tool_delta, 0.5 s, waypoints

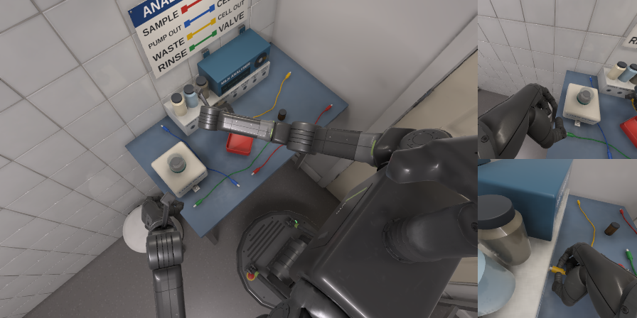R -80 929 565, -37 89 26, 81 17 57, 0, tips 15 39 105, 18 60 107, 6 45 63, -10 43 56, -22 42 51. L -185 758 181, 31 80 52, 94 -17 -29, 9, tips 17 -30 106, 18 -64 108, 6 -44 75, -10 -40 67, -22 -39 60. Base. Camera 958, 1 93 38, 100 -1 0

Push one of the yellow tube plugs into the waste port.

R512503501500501500500t507527476i508468473m500500500r500500499l501499500 L500500501500500500499t500501500i499499500m500500500r500500500l501500499 B500500500
